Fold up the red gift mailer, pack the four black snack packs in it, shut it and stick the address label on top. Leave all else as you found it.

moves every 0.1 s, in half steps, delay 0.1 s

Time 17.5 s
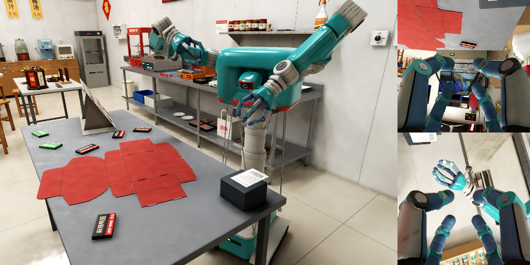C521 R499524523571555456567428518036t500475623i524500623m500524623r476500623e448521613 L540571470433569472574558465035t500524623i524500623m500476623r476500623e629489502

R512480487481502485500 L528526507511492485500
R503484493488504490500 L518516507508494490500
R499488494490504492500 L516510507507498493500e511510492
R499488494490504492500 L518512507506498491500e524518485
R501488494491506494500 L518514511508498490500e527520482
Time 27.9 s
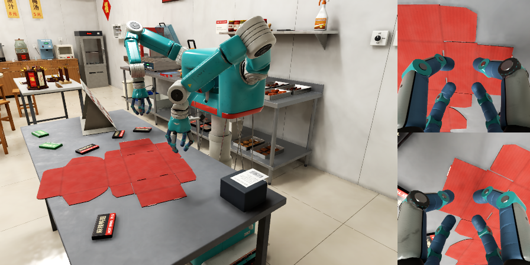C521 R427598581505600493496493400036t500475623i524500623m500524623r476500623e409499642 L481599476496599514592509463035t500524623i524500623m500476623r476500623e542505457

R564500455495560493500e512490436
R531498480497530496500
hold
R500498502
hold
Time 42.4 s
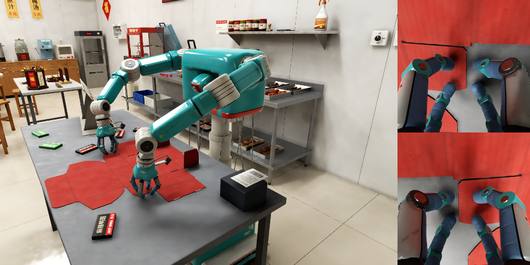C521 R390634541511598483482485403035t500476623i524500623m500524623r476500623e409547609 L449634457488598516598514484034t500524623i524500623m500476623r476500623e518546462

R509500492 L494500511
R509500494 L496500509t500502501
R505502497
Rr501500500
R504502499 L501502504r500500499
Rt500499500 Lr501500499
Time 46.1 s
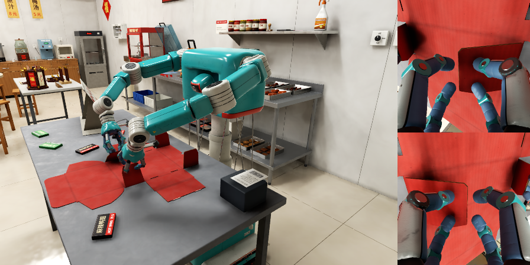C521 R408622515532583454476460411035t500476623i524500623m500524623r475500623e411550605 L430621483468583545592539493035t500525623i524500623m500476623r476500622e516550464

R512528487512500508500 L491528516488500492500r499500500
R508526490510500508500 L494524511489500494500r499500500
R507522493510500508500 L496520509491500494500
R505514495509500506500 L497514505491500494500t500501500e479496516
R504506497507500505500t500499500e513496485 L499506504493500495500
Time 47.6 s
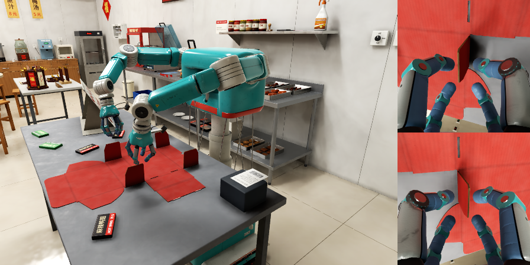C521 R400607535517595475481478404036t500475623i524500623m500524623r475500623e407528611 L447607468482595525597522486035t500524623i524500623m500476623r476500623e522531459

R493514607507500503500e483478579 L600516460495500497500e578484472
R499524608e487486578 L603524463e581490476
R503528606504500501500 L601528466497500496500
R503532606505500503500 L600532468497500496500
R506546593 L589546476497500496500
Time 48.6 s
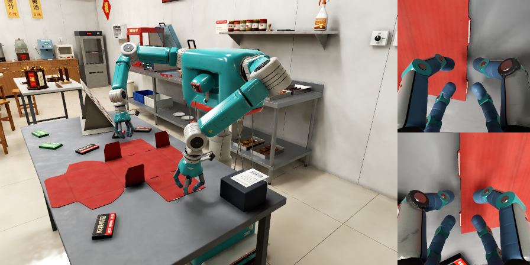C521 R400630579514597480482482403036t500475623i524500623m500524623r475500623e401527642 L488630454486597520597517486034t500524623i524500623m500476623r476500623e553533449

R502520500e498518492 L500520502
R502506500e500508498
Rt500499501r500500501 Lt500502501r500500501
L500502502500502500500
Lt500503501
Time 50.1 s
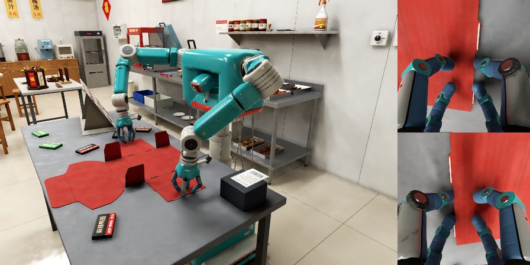C521 R402634576511598484482487403036t500475623i524500623m500524623r476500623e401530635 L486633457489598515598514484036t500525623i524500623m500476623r475500623e548534450

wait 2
R502496502490500492500 L503498504511500506500t500501500
R501488504476500482500 L504490501524500516500
R499482506469500478500 L505484497531500522500
R497478505467500478500t500501500 L505478495531500524500t500500501r501500500
R497474505467500478500t500501499r501500499 L505476497531500522500t500499500
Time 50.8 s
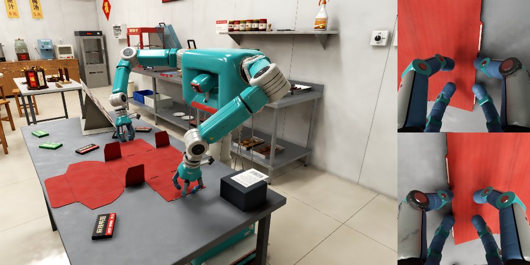C521 R403632576521593471480475405037t500474624i524500623m500524623r474500624e401534646 L486632457480593529596525487036t500526623i524500623m500476623r474500623e555538449

R498472502467500478500 L504472497531500522500e535522501
R502468500469500480500r501500499 L500468502531500522500t500499499e529520502
R505462495469500480500 L497464507529500521500e521520502
R508460490474500483500 L494464511524500518500e519520502
R511462485481500487500 L489464516519500515500e513516502
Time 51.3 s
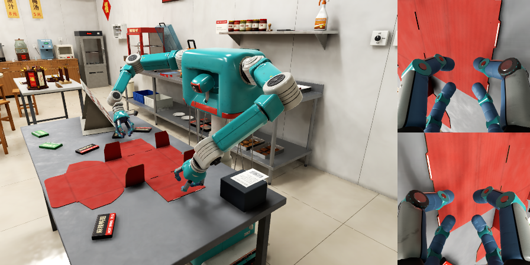C521 R403624576538575446472453416036t500475623i524500623m500524623r475500623e404545662 L486624457462575554588547498035t500525623i524500623m500476623r475500623e564544449

R518466480488498492500 L486466523514500509500e511508502
R520470476493498495500 L483470526507500505500
R519480474500500500500 L481478528498500500500
R519488474507500505500 L481486528493500495500
R520494476512500510500 L484494524488500490500
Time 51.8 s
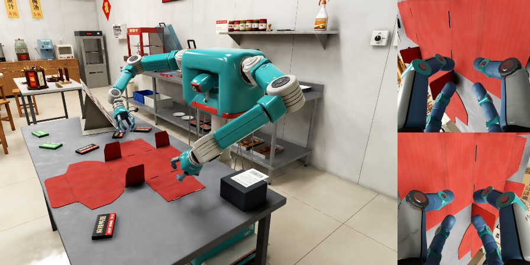C521 R407616570543567439470447421036t500475623i524500623m500524623r475500623e404545663 L482616463457566561585553502035t500525623i524500623m500476623r475500623e566545450

R516500480516500511500e488460460 L486500521484500489500
R510502488512500510500e491468467 L491500514486500493500
Re498488488
hold
hold
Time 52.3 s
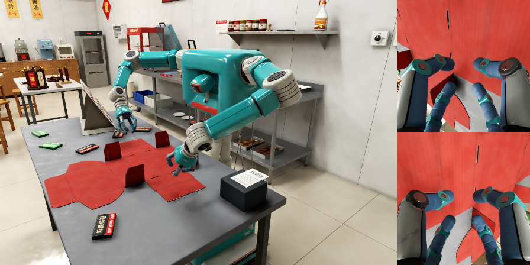C521 R410616565538575446474453416036t500475623i524500623m500524623r475500623e402538655 L479616468462575553588547497035t500525623i524500623m500476623r475500623e563541449

hold
L500498500
R494496511502500502500 L508498490498500498500
R474496542509500504500 L531496461493500493500
R454500568516500511500 L550498435485500489500
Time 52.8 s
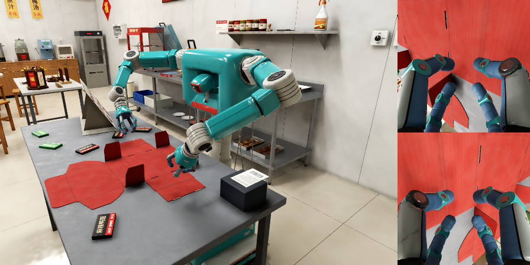C521 R409616567537576447474454415036t500475623i524500623m500524623r475500623e402538656 L480616466463576552589546497035t500525623i524500623m500476623r475500623e563541449

R448514578524500518500 L557512426476500482500e510472500
R456522566526500519500 L548522435474500481500e500476500
R474514536516500511500 L526514464484500489500e500492500
hold
hold
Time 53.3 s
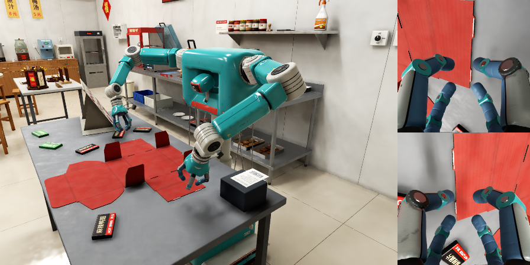C521 R398620583527588461478467408036t500475623i524500623m500524623r475500623e403532660 L491620450473588538594534490035t500525623i524500623m500476623r475500623e565536449

hold
hold
hold
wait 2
R509520492514500509500 L490518512488500490500
R513544485526500519500 L480540522474502481500
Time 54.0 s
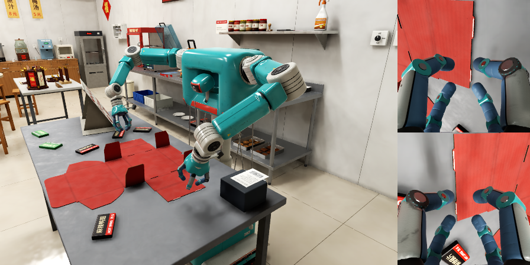C521 R398621583526589463478468408036t500475623i524500623m500524623r475500623e403532660 L491620450473589537594532490035t500525623i524500623m500476623r475500623e566536449

R509548482529500521500e489486414 L476546521472502481500
R507542486524502518500e494488418 L479542518476500484500
R506532491517502513500e498498437 L487534517481500487500
R507524493510500508500e499508464 L494524511488500492500
R507514493e500508480 L496514511495500497500
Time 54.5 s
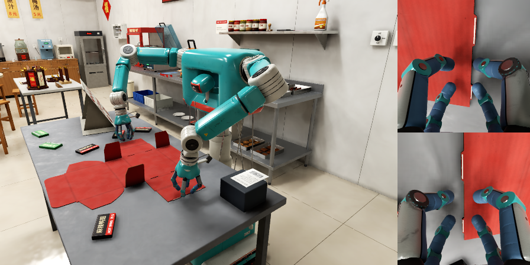C521 R400633579512598483482485403036t500475623i524500623m500524623r475500623e401530641 L486632455488598517598514484035t500525623i524500623m500476623r475500623e552537449

R508502490 L494502511
R511498492 L494498511
R509500492 L492498512
R507500493500500500500 L494498509
Rt500500501 L496498509r501500500
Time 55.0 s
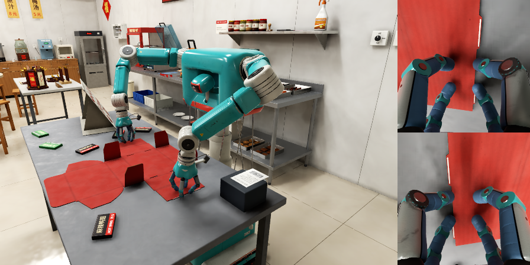C521 R402634577511598484482486403035t500475623i524500623m500524623r475500623e401531637 L484634458489598516598513484035t500524623i524500623m500476623r474500623e549538450

R505498495
Lt500500501r503500500
R505500495r502500500 Lr504500500
Rr503500500
Lr505500499
R503498495490500492500r504500500 L499500504510502508500
R504496497479500486500 L500498502519502515500r506500499
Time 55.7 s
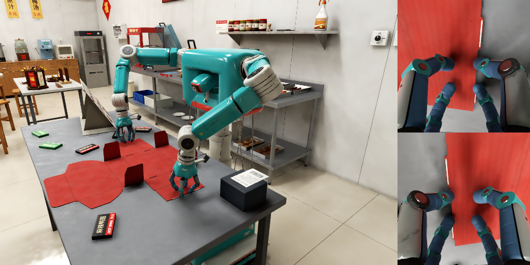C521 R402634577510598485482487403036t500475623i524500623m500524623r474500623e401530636 L484633458490598515598513484035t500525624i524500623m500476623r473500624e548538450

R502496500474498483500 L500498502524500516500t500500499
R502496498474498483500r505500500 L500498502526500517500
R502496498476498482500r505500499 L500496502526502517500t500499499r507500498
R504494497476498482500t500501499r506500499 L503494504524502518500
R502490498476500484500 L501492504522502516500r508500498
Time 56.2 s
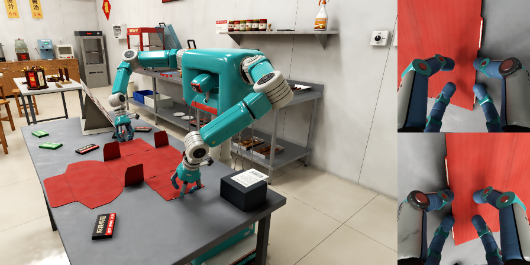C521 R401633577523591467479471407036t500475624i524500623m500524623r473500624e401538650 L484632457476591534595529488035t500525623i524500623m500476623r473500624e557543449

R504486497479500488500r507500499 L499488504519502513500e513514502
R504486497486498493500 L497488505512502510500r509500497e504506501
R505492495r508500498 Lr510500497
hold
Rr509500497 Lr510500497
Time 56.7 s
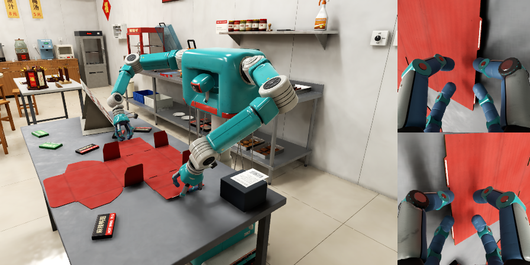C521 R401631578530584455476461411036t500475623i524500623m500524623r473500624e403543657 L485630456468584544592539492035t500524623i524500623m500476623r473500624e560546449

R507494495r510500497 L498496509r510500497
R507490495493498495500 L498490509507502503500r511500497
R507484495490498492500t500501500r510500496 L498484509511502506500
R509478494488498492500r511500496 L498480509512502510500
R511474492486498491500 L496476513514502509500r512500497
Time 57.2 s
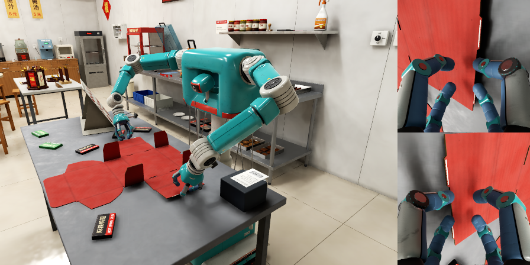C521 R401630578532582453475460412035t500476623i524500623m500524623r473500624e403544659 L485629456467582547591540494034t500524623i524500623m500476623r474500623e561546450

R512470487483498487500r510500497 L495470517516502511500
R515464485481498485500t500499500r510500497 L492466520519502515500
R518462480479498488500e505508513 L489464527521502514500r511500497
R524464477481498487500r509500498 L486466531519504513500
R527466470486498491500r498500501 L483470536514504507500
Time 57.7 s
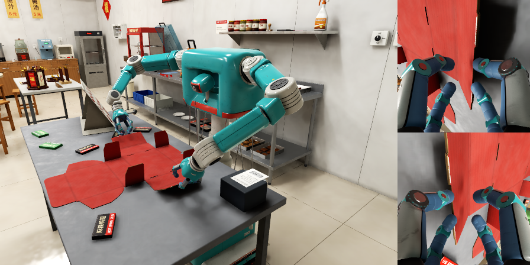C521 R402621576539572442471450418036t500475623i524500623m500524623r481500621e405546664 L484621458459571557587550500034t500524623i524500623m500476623r479500622e565547450

R528472468t500501501r493500503 L481476538r502500500
R526482468500500500500 L481482536500502500500r497500502
R524492469507500505500t500499502r495500502 L484490532493500495500r493500504
R523502471512500510500r495500501 L485500527488500490500r491500505e483478497
R520510476515500511500t500496502r494500501 L488506523485500489500r488500506e475478497
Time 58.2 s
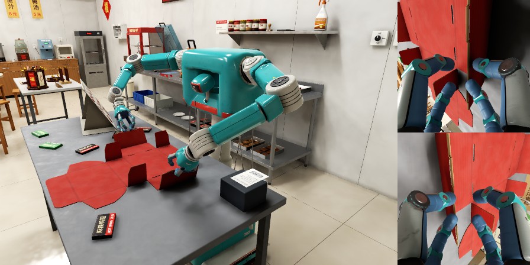C521 R408615569542569441471449419033t500478622i524500623m500524623r480500622e404543661 L479614467458569559586551501034t500524623i524500623m500476623r487500618e565545449

R516510489511500506500t500499500r491500503 L493508518490502492500t500501500r485500507
R512508498504500501500r488500506 L500508510r481500508
Rr486500506 Lr478500508
Rr485500507 Lr485500503
Rr483500507
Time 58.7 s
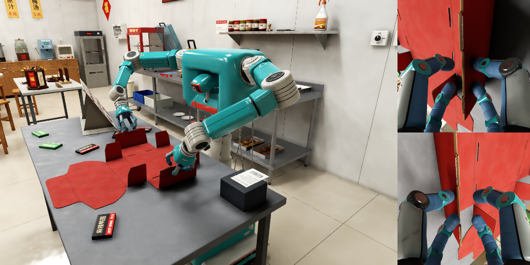C521 R410615566537576446473453416036t500475623i524500623m500524623r483500619e403539657 L478616470463576554589546496035t500525623i524500623m500476623r473500625e561542449

Rr481500508 Lr502500499
Rr479500508 Lt500499500r507500498
Rr478500508 Lt500499501r509500498
Rr477500507
Rr500500499 L500498500
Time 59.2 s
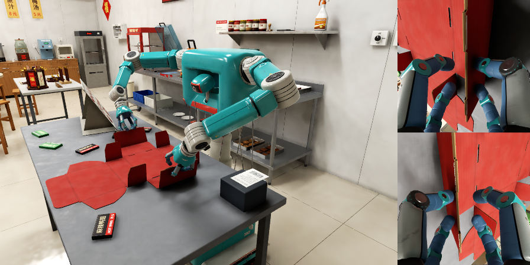C521 R410616566537576446473453416036t500475623i524500623m500524623r469500626e403539657 L477616470463576554589546496035t500525623i524500623m500476623r472500624e561542449

Rr510500497 Lt500499500r503500499
Rr513500496 Lr503500499
Lr503500499
R510498488502500502500 L493498514498500498500r503500499
R524496469505500503500t500501499e494482458 L478496533495500497500r503500499
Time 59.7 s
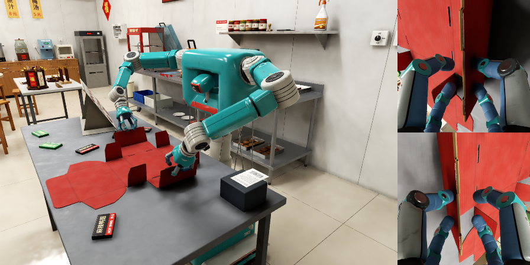C521 R410616566537576446473453416036t500475623i524500623m500524623r473500624e403539656 L477616469463576554589546497035t500524624i524500623m500476623r474500623e561542449

R532500457507500507500 L468498545493500495500r503500499
R534508455512500510500r501500500 L467508549488500492500
R532518457516500509500 L469518547486500491500
R529520462514500509500t500500501r501500500 L472518542486500491500r503500500
R513508485507500507500r502500500 L488506521
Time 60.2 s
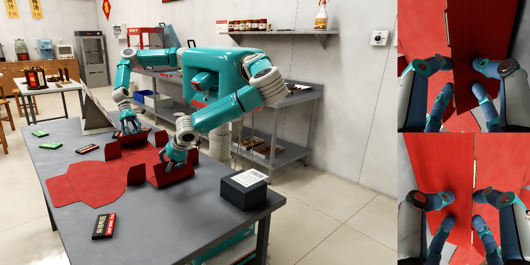C521 R417618555532583454476460412035t500476623i524500623m500524623r474500623e401534640 L470618479467582546591540493036t500524624i525500623m500475624r475500622e551539450

R489484518500500500500 L512482487500500500500t500500499
R475468540 L529466464503500504500r503500500
R473464546498500498500 L534462456502502502500
R476462544502500502500e505470544 L533458461495500497500
R482456540510500508500r499500500 L531450469486500491500t500501500i501500500m500499500r500500501e525452501
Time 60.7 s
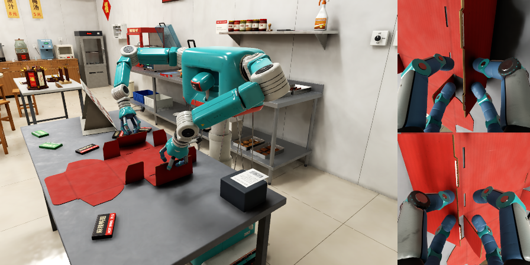C521 R415615560531584455476461411035t500476623i524500623m500524623r476500623e401530644 L473614475469584544592538492035t500524623i525500623m500476623r477500623e554536449

R506454531518500517500t500498500i502500500m500502500r497500500 L516448501480500484500t500510500i509500500m500491500r490500500
R538458517522502526500 L493452538474500481500t500518500i518500500m500482500r480500500
R562476504520504531500m500502500r498500500 L478470562474500483500t500524501i525500500m500475500r473500500
R573492496514504530500e524428416 L466484566479500486500t500521500i522500500m500478500r476500500
R576502495510504529500e517466423 L460494567483500487500
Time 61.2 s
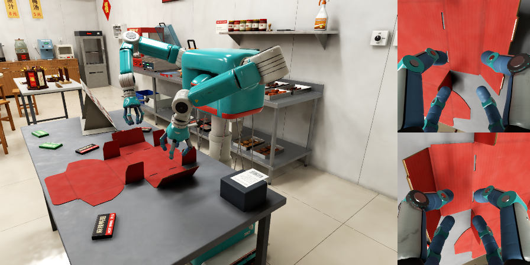C521 R419605566514594468481471406039t500474624i526500623m500526623r473500623e405510639 L475603479481594527596523486065t500540623i539500624m500462624r462500624e550523451

R584506493510506531500e514496416 L447500572483500487500
R596506489509506535500 L433506574483500487500
R601504486508506539500 L424512570484500489500m500498500
R595504487507506537500 L422516567484500491500e383508566
R562502494505506524500 L422516569484500491500
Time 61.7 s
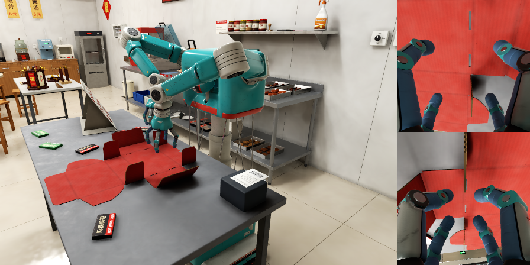C521 R443607564482596478486475404039t500474624i526500623m500526623r473500623e412507611 L459605497493599511598509483092t500553623i553500623m500447623r447500623e521522460

R524500499 L425514566484500491500
L452510544491500494500
R498498502500500500500 L483502518
hold
L504496499
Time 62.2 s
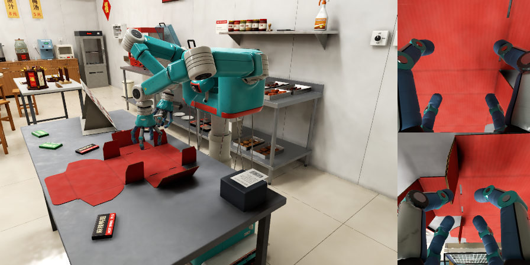C521 R451608563472594480486475404039t500474624i526500623m500526623r473500623e418509599 L444609510500600500598500482093t500553623i553500623m500447623r447500623e501525476

R500498502
hold
R495508505500498500500 L501510504
R479526518502496500500 L499534516498498500500
R472538522502494500500 L497552525498496500500
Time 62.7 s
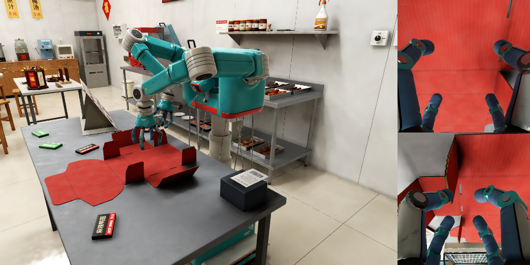C521 R450609563472594480487475404039t500474624i526500623m500526623r473500623e418510599 L445610510500600501598500482093t500553623i553500623m500447623r447500623e501526476

R477538509 L496552521500496500500e480528520
R489530496t500506500i495500500m500495500r505500500 L500546512500498500500e485526517
R495522495 L501542506
R497514496t500506500i495500500m500495500r506500500 L502540502
Rt500506500i494500500m500494500r506500500 L500536500
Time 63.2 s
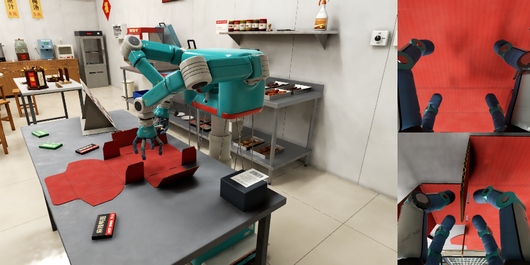C521 R445618565472594480489476403033t500478624i524500623m500524623r476500623e414518601 L444624514500600500599500485093t500553623i553500623m500447623r447500623e497534480

Rt500506500i494500500m500495500r506500500 L502532502
Rt500506500i494500500m500494500r506500500 L502526502
R500498502t500506500i494500500m500494500r506500500 L502520502
Rt500506500i494500500m500494500r506500500 L500514500
Rt500506500i494500500m500494500r506500500 L502514500
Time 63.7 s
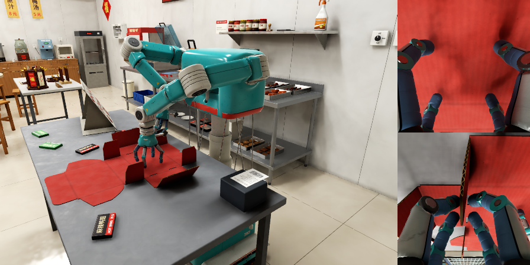C521 R445619565472594480489476403017t500486624i516500624m500516624r484500624e414518601 L444632514500600500599500485093t500553623i553500623m500447623r447500623e496540482

Rt500506499i494500499m500494499r506500499 L502514502
Rt500506499i494500499m500494499r506500499 L502514502
Rt500501499i499500499m500494499r506500499
R500498500t500502499i498500499m500499499r502500499 Li501500501
Rt500507496i490500495m500491495r508500495
